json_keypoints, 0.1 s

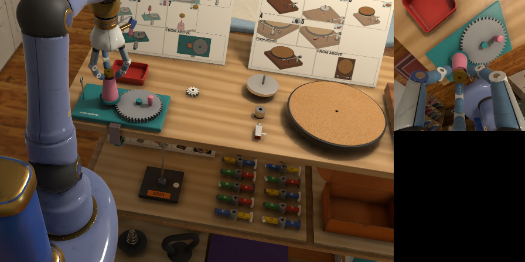R 419 -13 133, -1 0 -100, -89 -45 0, 35, tips 0 -26 147, 22 13 146, -22 13 146. Base. Camera -631 -345 966, 72 5 -69, 14 -99 8
{"arm": {"points": [419.2, -13.5, 252.9, 443.3, -0.7, 132.8, 393.8, -25.7, 133.0], "thumb": [0.0, -25.9, 146.6], "index": [22.2, 13.1, 146.4], "middle": [-22.1, 12.6, 146.3]}, "base": [0.0, 0.0, 0.000]}

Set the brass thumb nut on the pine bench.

{"arm": {"points": [419.4, -13.2, 253.5, 444.2, -1.4, 133.4, 393.3, -24.5, 133.6], "thumb": [0.0, -25.3, 146.6], "index": [22.1, 13.1, 146.4], "middle": [-22.6, 12.9, 146.3]}}
